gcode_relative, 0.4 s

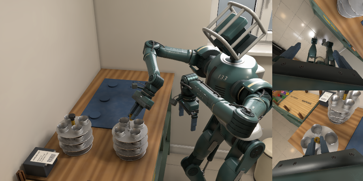R 552 -23 215, 68 17 -72, 26 -97 1, 17. L 329 126 235, 0 0 -100, 0 -100 0, 110. Base. Camera 839 1053 1021, -24 -83 -51, -95 30 -4

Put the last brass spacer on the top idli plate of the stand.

T1 G91 G1 X11.5 Y4.9 Z-8.1 A-0.1 B-0.4 C0.5 S0.0
